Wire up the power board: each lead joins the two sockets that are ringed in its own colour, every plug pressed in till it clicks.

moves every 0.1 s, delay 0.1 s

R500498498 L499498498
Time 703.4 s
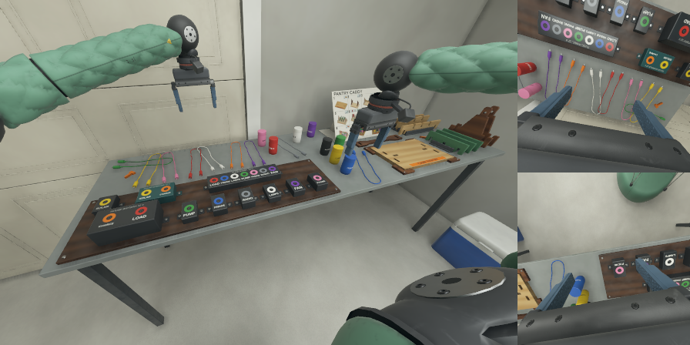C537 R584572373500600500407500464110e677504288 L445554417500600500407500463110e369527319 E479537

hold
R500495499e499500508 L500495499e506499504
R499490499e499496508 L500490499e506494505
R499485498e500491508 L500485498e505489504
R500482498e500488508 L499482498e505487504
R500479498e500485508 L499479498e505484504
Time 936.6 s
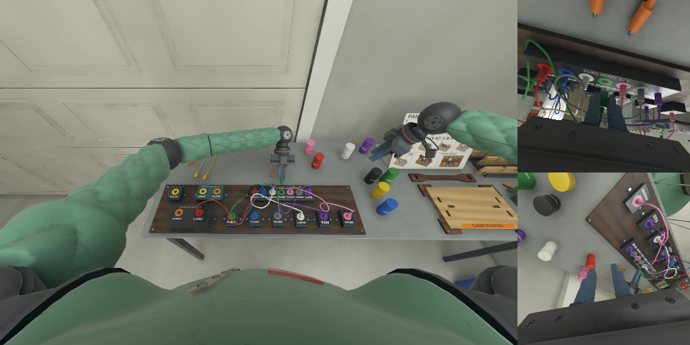C554 R611631364470594517449500414027e695555250 L529681367500571429600500500013e416615351 E500554

hold
L499505499
L499511498
L499514496499500500500
L499513493
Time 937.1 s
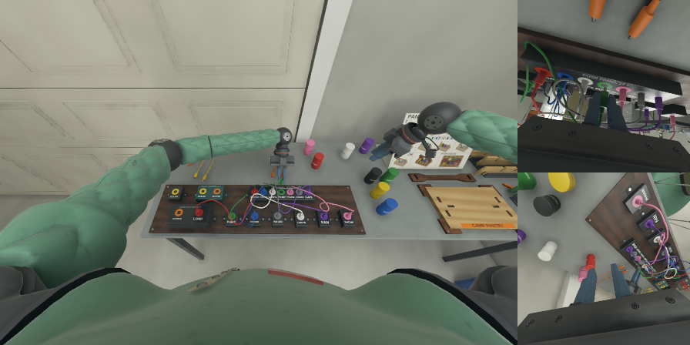C554 R611631364470594517449500414027e695555250 L528685366500570429600500500013e417617350 E500554

L499508488
L499502484
L499498484
L499498486
L499499491
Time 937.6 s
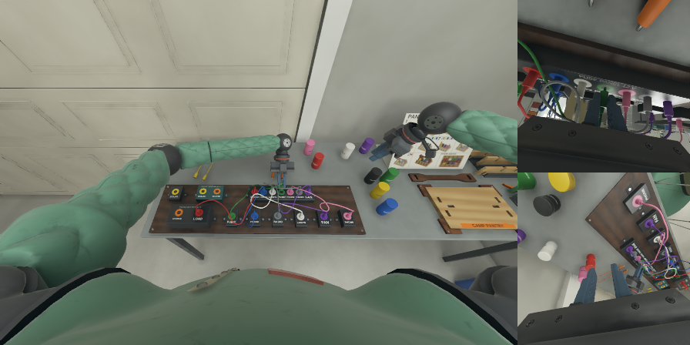C554 R611631364470594517449500414027e695555250 L528687360500570429600500500013e416619349 E500554

Le507499502
L499501499
L499503500
L499504499
L499505499
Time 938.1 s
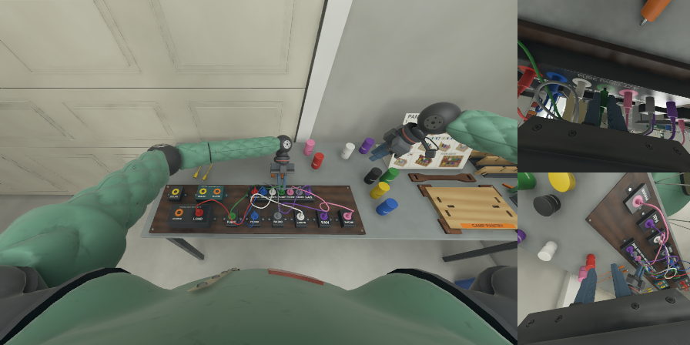C554 R611631364470594517449500414027e695556250 L529688359500570428600500500013e415620349 E500554

hold
hold
hold
L498505499
L498507499
L498509499
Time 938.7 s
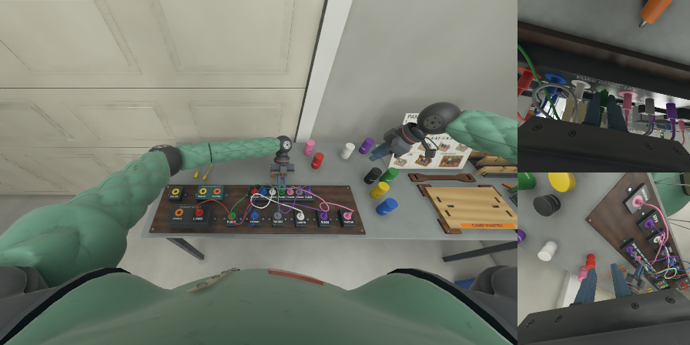C554 R611631364470594517449500414027e695556251 L529689359500569428600500500013e416620349 E500554

L498509499
hold
hold
hold
L498503499
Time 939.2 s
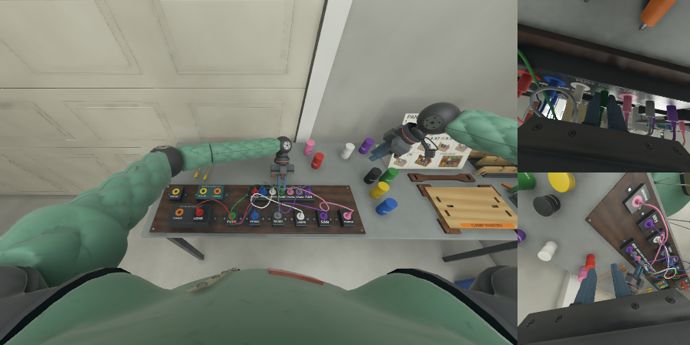C554 R611631365470594517449500414027e695556252 L529690360500569428600500499013e417621349 E500554

L498499499
L498498499
hold
hold
hold
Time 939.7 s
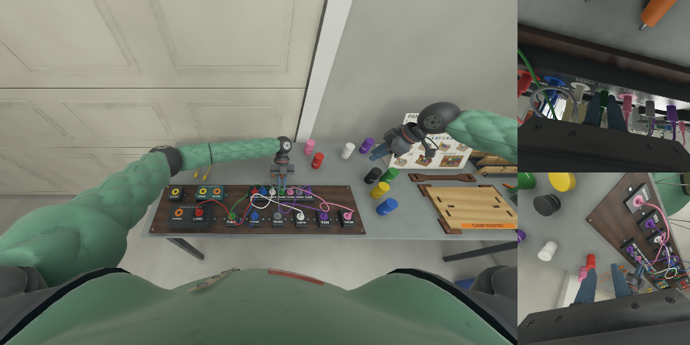C554 R611631364470594517449500414027e695556250 L529690359500570428600500500013e416621348 E500554

L498497499
hold
hold
L499498499500500500500
hold
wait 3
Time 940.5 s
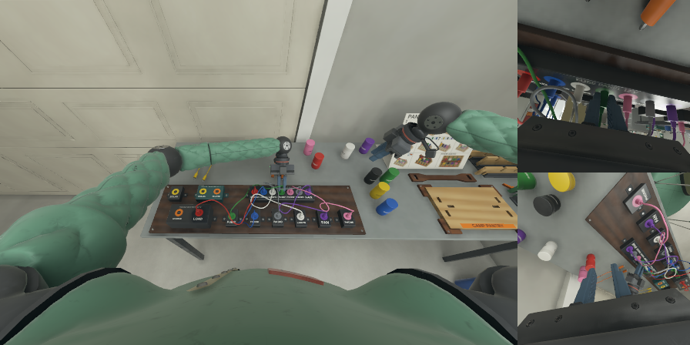C554 R611631364470594517449500414027e695555250 L529690359500570429600500500013e415621348 E500554

hold
hold
hold
L499498499500500500514
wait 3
L499498499
L499493501501498500500
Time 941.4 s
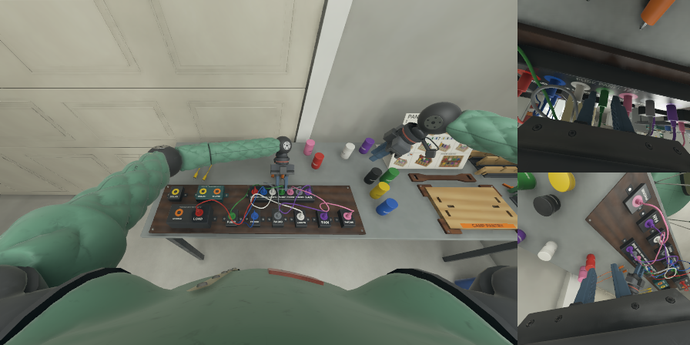C554 R611631364470594517449500414027e695556250 L529689359500570429600500500027e415621348 E500554

L499486504503495500500
L498479508505491500500
L498475509506488501500
L495472510507485501500
L493471510509484501500e477485502
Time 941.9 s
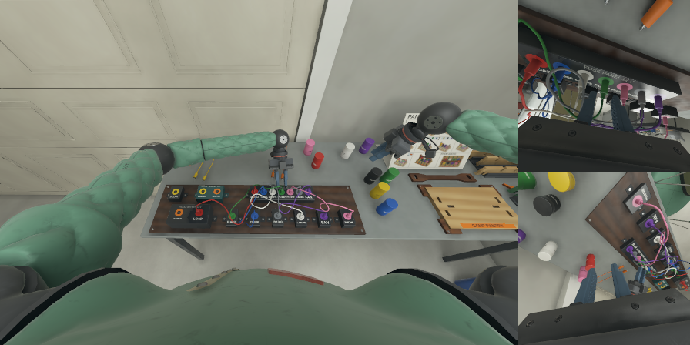C554 R611631364470594517449500414027e695556250 L528681362509576435599500514027e409618348 E500554

L488475509509483502500e474485501
L485477508508483503500
L482480506508483503500
L482481506508484503500
L479484506508484504500
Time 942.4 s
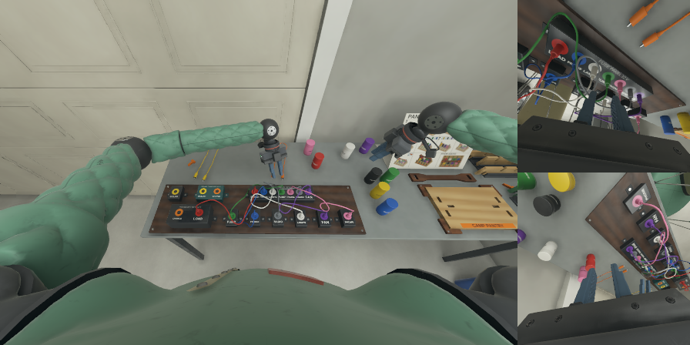C554 R611631364470594517449500414027e695555250 L522669367523585453590500544027e393610347 E500554

L478486506507483505500
L477487506507483505500
L477489506507483505500
L476491506507484506500e481486496
L475493506506484507500
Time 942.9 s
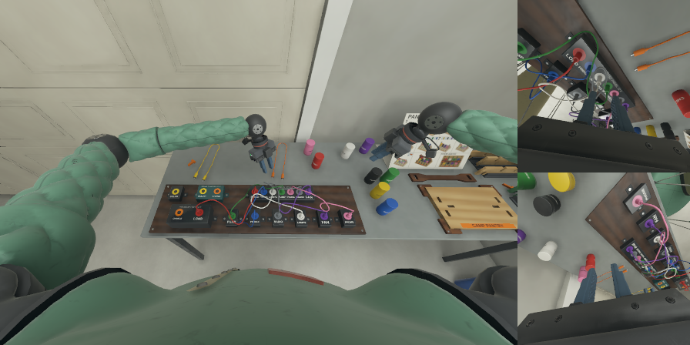C554 R611631364470594517449500414027e695555250 L511663371526593473572500569027e379604343 E500554

L475495506506483507500
L475497506505483507500
L474498507505484507500
L474498507505484507500
L473499507504483508500
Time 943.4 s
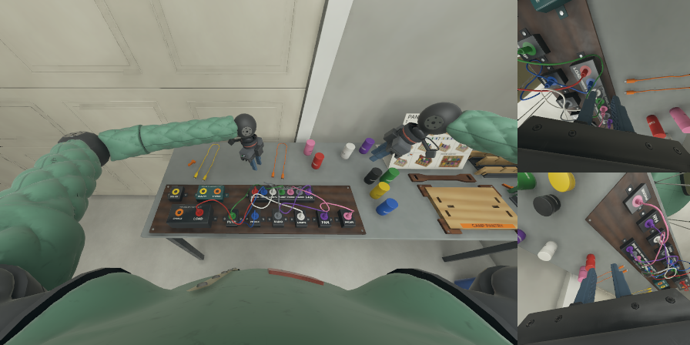C554 R612631364470594517449500414027e695555250 L496661376519598491546500589027e367598339 E500554

L474499507503483509500
L473499507503483509500
L476499506503485508500
L485499503
L494499500500497502500
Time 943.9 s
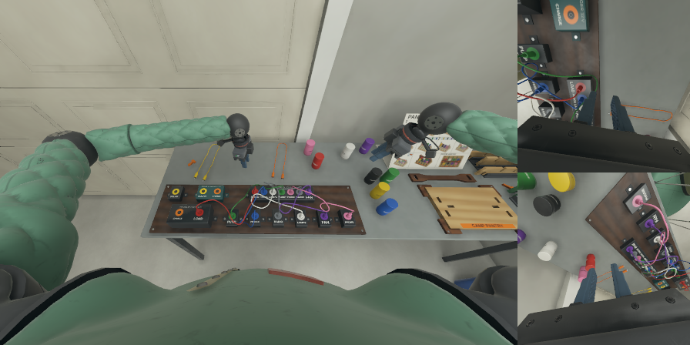C554 R612631364470594517449500414027e696555250 L485661379507600499521500598027e362595337 E500554

hold
hold
L489499502501494503500
L478499506501487507500e499494502
L473498507501483509500
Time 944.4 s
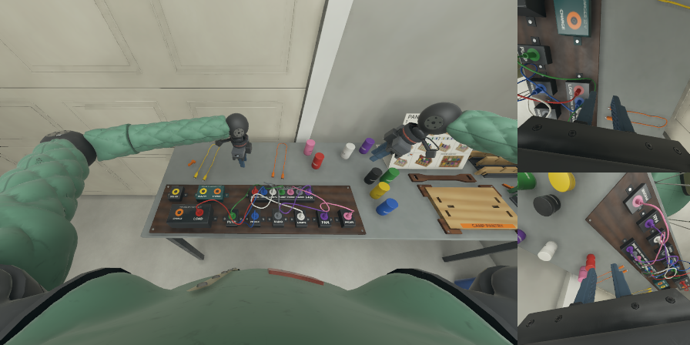C554 R612631364470594517449500414027e695555250 L482661380503600499515500599027e362595337 E500554

L474498507501483509500
L474499507500483509500
L473499507499483509500
L474498507499484509500
L474498507499484509500
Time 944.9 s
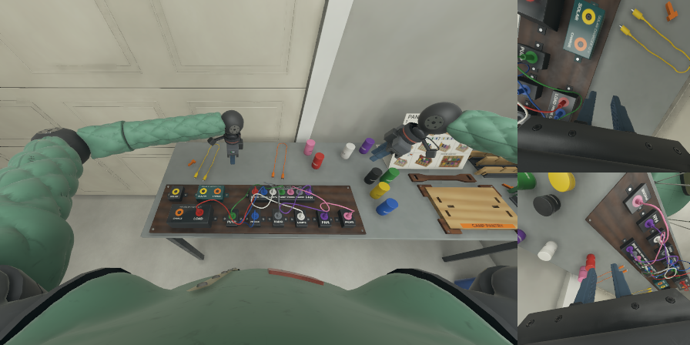C554 R612631364470594517449500414027e696555250 L467661385486599497481500598027e360591336 E500554

L473499507498483509500
L473499506497483509500
L473499507496483508500e504497504
L474499507496483508500
L474501507496483508500
